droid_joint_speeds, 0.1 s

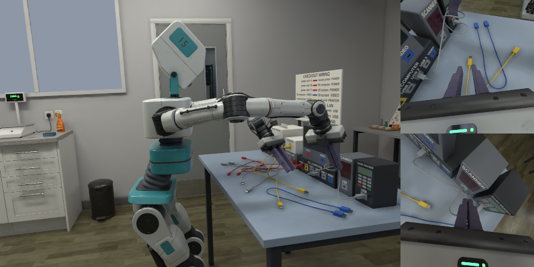R joints 103 35 -110 57 -74 58 -27, 709 -290 133, 43 15 -89, 67 -71 21, 3. L joints 101 6 -114 83 -105 30 41, 571 -148 90, 43 -55 -72, -79 -62 0, 25. Torso joints 323. Base. Camera 192 -1325 444, -1 99 -15, 100 0 -5

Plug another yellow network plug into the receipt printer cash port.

[0.00, 0.00, 0.00, 0.00, 0.00, 0.00, 0.00, 1.00, -0.33, -0.08, -0.05, -0.30, 0.22, -0.26, -0.66, 0.81, 0.000, 0.000, 0.000, 0.00]
